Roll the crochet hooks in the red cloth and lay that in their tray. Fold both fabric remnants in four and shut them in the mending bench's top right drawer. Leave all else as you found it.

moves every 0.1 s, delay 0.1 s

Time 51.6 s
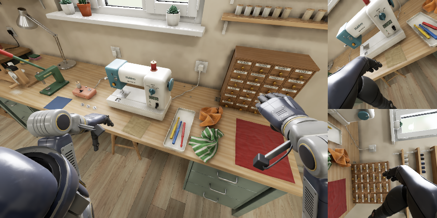C546 R583589321557570543461478589096t515488623i521606624m504606625r487607622l472604602e591623246 L440625331500600500479500402096t515512623i521394624m504394625r487393622l472396602e436636264 E522545

R475523502490486509500e521488491
R478523498489488509500e519489491
R481522495489490510500e516488492
R483521492489492510500e515490491
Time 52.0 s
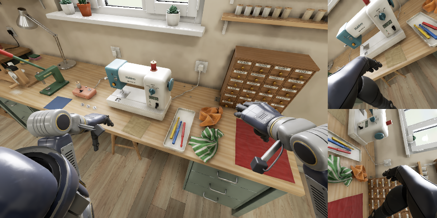C546 R572600322539583539447486583096t515488623i521606624m504606625r487607622l472604602e600617243 L440624331500600500479500402096t515512623i521394624m504394625r487393622l472396602e436636264 E522545

R486520490489493510500e514489491
R488518489489494509500e514490491
R489517488489495509500e512490492
R491515488489496509500e511491492
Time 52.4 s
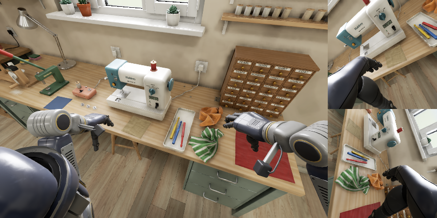C546 R566609318523593527440492580096t515488623i521606624m504606625r487607622l472604602e606613239 L440625331500600500479500402096t515512623i521394624m504394625r487393622l472396602e436636264 E522545

R493514488490498508500e510492492
R494512488491499508500e509492492
R495510488491499507500e508493493
R496508489492499506500e506494494
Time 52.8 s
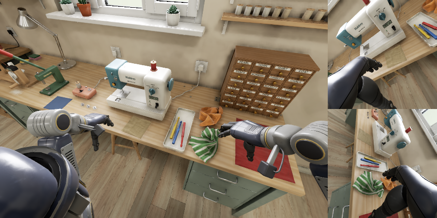C546 R562616312511599513439496579096t515488623i521606624m504606625r487607622l472604602e611609235 L440624331500600500479500402096t515512623i521394624m504394625r487393622l472396602e436636264 E522545

R496507490493500506500e505495494
R497505491494500505500e505495495
R498504493496500504500e504496496
R499503495497500503500e503497497
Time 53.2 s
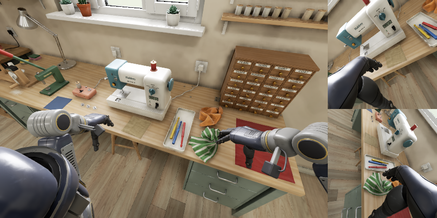C546 R560619308503600503438499579096t515488623i521606624m504606625r487607622l472604602e613607232 L440625331500600500479500402096t515512623i521394624m504394625r487393622l472396602e436636264 E522545

R499502495497500502500e502498498
Re501498499
R499500498
hold
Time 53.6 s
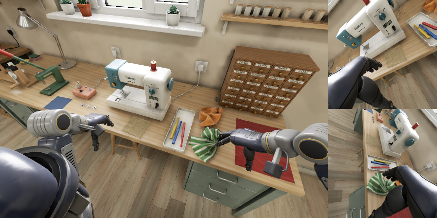C546 R560620307500600500438500579096t515488623i521606624m504606625r487607622l472604602e614606231 L440625331500600500479500402096t515512623i521394624m504394625r487393622l472396602e436636264 E522545

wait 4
R499499498
hold
hold
hold
B502499500
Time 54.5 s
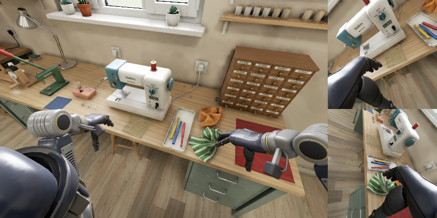C546 R560620307500600500438500579096t515488623i521606624m504606625r487607622l472604602e614606231 L440625331500600500479500402096t515512623i521394624m504394625r487393622l472396602e436636264 E522545

B510493500
B521484500
B533475500
L506499502500500501500 B541469500
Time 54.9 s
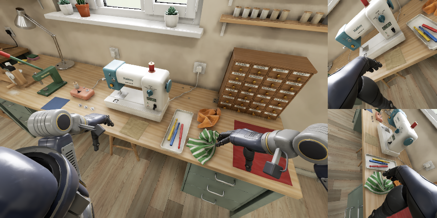C544 R564614313501600501439500579096t515488623i521606624m504606625r487607622l472604602e617601237 L444619338501600500479500402096t515512623i521394624m504394625r487393622l472396602e439631271 E522545

L505500502 B545466500
B545466500
B540470500
R497498497500500500500 B532476500
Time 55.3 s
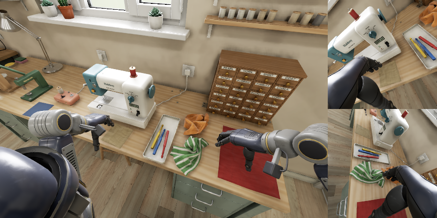C545 R565615309500600500439500579096t515488623i521606624m504606625r487607622l472604602e615601232 L445620334500600500478499402096t515512623i521394624m504394625r487393622l472396602e438631265 E522545

B521484500
B509493500
hold
hold
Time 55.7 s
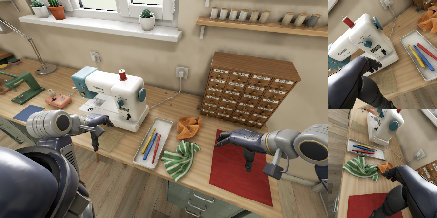C545 R558618309499600500438500579096t515488623i521606624m504606625r487607622l472604602e613604234 L439622333499600500480500402096t515512623i521394624m504394625r487393622l472396602e435634265 E522545

L498500499
hold
hold
hold
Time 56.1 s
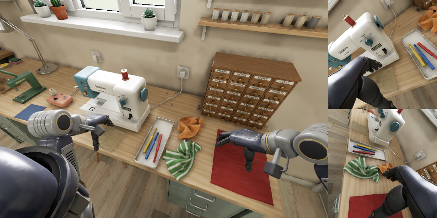C546 R561618311500600500438500579096t515488623i521606624m504606625r487607622l472604602e616604235 L442623335500600500479500402096t515512623i521394624m504394625r487393622l472396602e438635267 E522545

hold
hold
hold
E499501
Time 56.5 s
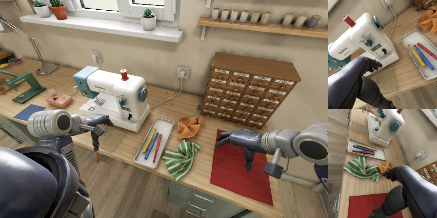C546 R561618310500600500438500579096t515488623i521606624m504606625r487607622l472604602e615604235 L441623334500600500480500402096t515512623i521394624m504394625r487393622l472396602e437635267 E522545

E484508
E458519
E431531
E420536
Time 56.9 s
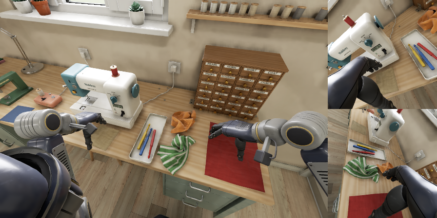C547 R552617314500600500435500576096t515488623i521606624m504606625r487607622l472604602e610603241 L432622332500600500484500401096t515512623i521394624m504394625r487393622l472396602e431633265 E516548

E431532
hold
hold
hold
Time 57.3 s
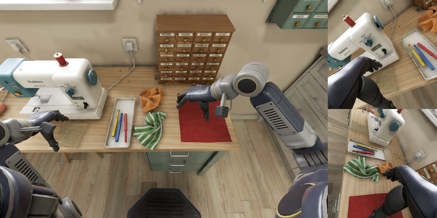C554 R525612331500600500415500552096t515488623i521606624m504606625r487607622l472604602e602598279 L404617311500600500515500401096t515512623i521394624m504394625r487393622l472396602e425628247 E501555

hold
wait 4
Ri498500500m500487500r500495501
Ri496500500m500461491r500472499l501485506
Ri495500500m501444468r501440477l505454502
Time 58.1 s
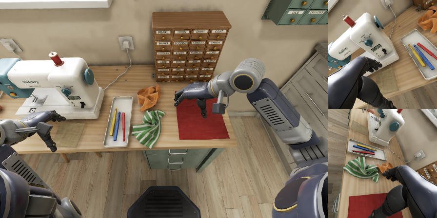C555 R522611331500600500413500550096t515488623i521606624m504603625r487606622l472604602e601598282 L403616309500600500517500402096t515512623i521394624m504394625r487393622l472396602e424628245 E500555

Rm502454454r502442452l507437477
Ri498500500m502478461r505467448l506454454
Rr502493472l504483460
Rm500499493r500500492l501499481
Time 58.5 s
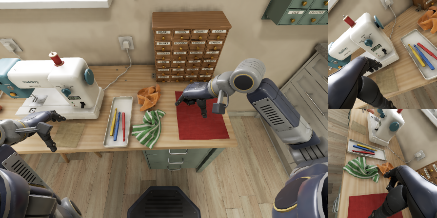C555 R522611331500600500413500550072t515488623i516604624m506544581r490540578l478539582e601598282 L403616309500600500517500402096t515512623i521394624m504394625r487393622l472396602e424628245 E500555

Rm500500498r500500498l500501494
R498500499t500502501i500498501m500500499r500500496l500500496
R492500500500498500500t500507502i500493502m500500498l501500497
R484500501500496500500t500501500i500499500m500500499
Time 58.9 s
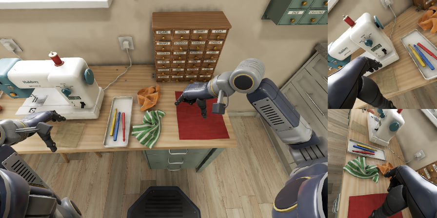C555 R522611331500600500413500550072t515488623i515605624m506544575r490540568l478539561e601598282 L403616309500600500517500402096t515512623i521394624m504394625r487393622l472396602e424628245 E500555

R476500502500495500500t500501501i499500500
R470501503500493500500t500503501i499501500m500500501
R464502504500491500500t500513503i500490502m500500499r500501498l500501499
R461504505501491500500t500504500i500497500m500500501r500501500l500501500
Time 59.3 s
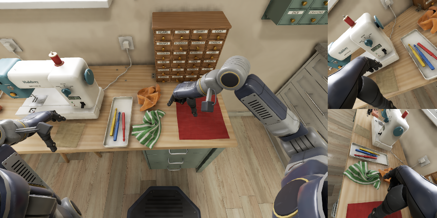C555 R512612333500600499410500543065t515492624i515600625m506544574r490540566l479539560e596596290 L403616309500600500517500402096t515512623i521394624m504394625r487393622l472396602e424628245 E500555

R462505505501491500500t500501499i500499499e477493524
R463506504500491501500t500503498i500502498m500500501r500500501l500500501e477493522
R464507504500491501500t500502499i500498499e475495520
R465508505501490501500t500504500i500495500e474496518
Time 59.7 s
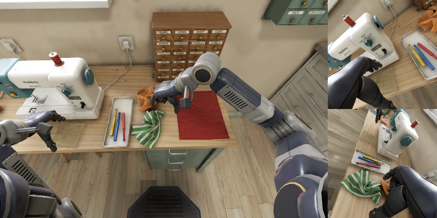C555 R496614335500600500405501530056t515498625i515595625m506544574r490541566l479540560e586593301 L403617309500600500517500402096t515512623i521394624m504394625r487393622l472396602e425628245 E500555

R465508506501490501500t500504498i500494497
R467510505500491500500t500506496i500494495
R468510505500491500500t500506493i500495492
R469511505501491501500t500504493i500496493
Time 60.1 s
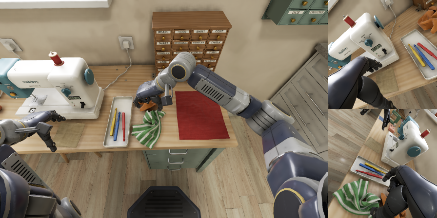C555 R480618338500600499401501515046t515505623i515588623m506544574r490540566l479539560e574591308 L403616309500600500518500402096t515512623i521394624m504394625r487393622l472396602e424628245 E500555

R469511505501491501500t500504493i500496492
R470512505500491500500t500505491i500495492
R471513506500492500500t500506492i500496493
R473516506501494501500t501505494i501495496e473496505
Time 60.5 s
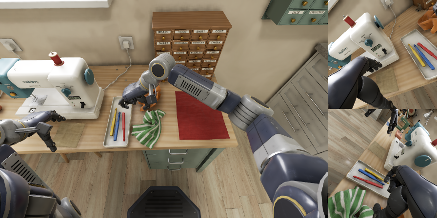C555 R466623340501600499400501501036t516511613i515581612m506544574r490540566l479539560e561590312 L403616309500600500517500402096t515512623i521394624m504394625r487393622l472396602e424628245 E500555

R474520506501494501500t501504497i501495498
R475523506501494501500t501504498
R475526506500495500500t500505499i500495500
R477527506500495500500t500505500i500495500
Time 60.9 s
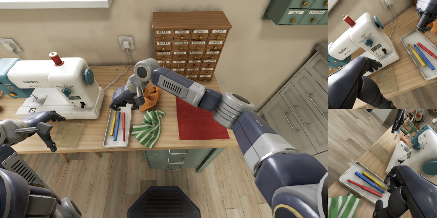C555 R454632343500600500400500492027t517517607i516575608m506544574r490540566l479539560e548589314 L403616309500600500517500402096t515512623i521394624m504394625r487393622l472396602e425628245 E500555

R480526505501495501500
R485522504501496501500i500496500
R489516503500497500500t500501500i500498500
R493509502t500501500
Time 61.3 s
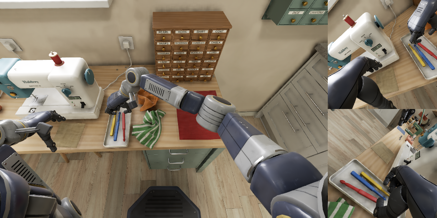C555 R445644346500600500401500484020t516522607i517570608m506544574r490540566l479539560e535590312 L403616309500600500518500402096t515512623i521394624m504394625r487393622l472396602e425628245 E500555

R498504500t500500499i500498499
R501500500501500501500t501504498i501495498m500500498r500500498l500500498
Rt500500499i500499500m500500499r499500500l500499500
R501499499t500503500i500498500r500500499l500500499
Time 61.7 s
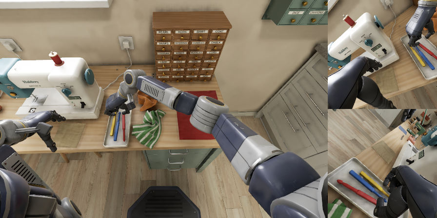C555 R443647347500600500401500483017t517524606i517567607m506544574r490540566l479539560e532589311 L403616309500600500517500402096t515512623i521394624m504394625r487393622l472396602e425628245 E500555

Rt500500501i499503501m500500501r500500501l500500501
hold
Rt501498503i499505504
Rt501491511i498513513
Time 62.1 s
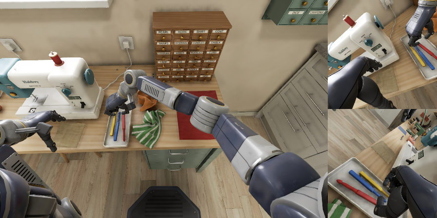C555 R443647347500600500401500483016t517525606i517569608m506544574r490540566l479539560e532589311 L403616309500600500517500402096t515512623i521394624m504394625r487393622l472396602e425628245 E500555

Rt503478517i498526516
Rt498469513i499528511
Rt500473506i501522503
Rt498485500i501511499
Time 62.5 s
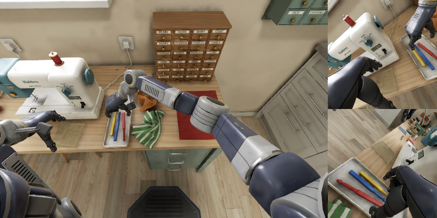C555 R443647347500600500401500483058t518498624i515599625m506544574r490540566l479539560e532589311 L403616309500600500517500402096t515512623i521394624m504394625r487393622l472396602e425628245 E500555

Rt498494499
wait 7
Rt500501501i500498501
R502500498t500503501i500495502
R502502498t500505501
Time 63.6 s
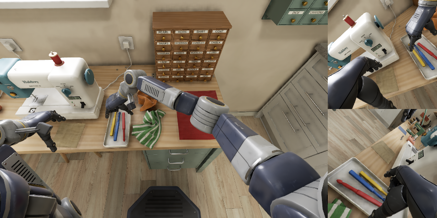C555 R443647347500600500401500483071t515488623i515605624m506544574r490540566l479539560e532589311 L403616309500600500517500402096t515512623i521394624m504394625r487393622l472396602e425628245 E500555

R502503498t500506502i500491503r500500499l500500499
R502503497500499500500t500502500i500497500r500499500l501500500
R502504497t500509500i500493500r500499500
R502504497t500505501i500499500r500500499
